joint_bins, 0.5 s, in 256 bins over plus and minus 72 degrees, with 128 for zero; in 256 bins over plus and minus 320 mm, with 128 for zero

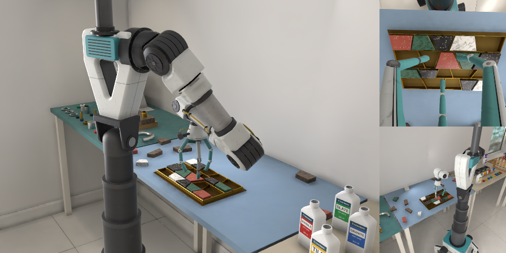R joints 23 35 -64 130 37 -105 31, 341 -87 57, 0 0 -100, 72 69 0, 83, tips 0 -48 199, 42 24 199, -42 24 199. Torso joints 490. Base. Camera -891 -990 752, 75 58 -31, 61 -79 0

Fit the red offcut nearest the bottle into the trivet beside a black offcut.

118 160 149 130 143 148 116 123 128 128 128 128 128 128 128 128 128 128 128 128 128
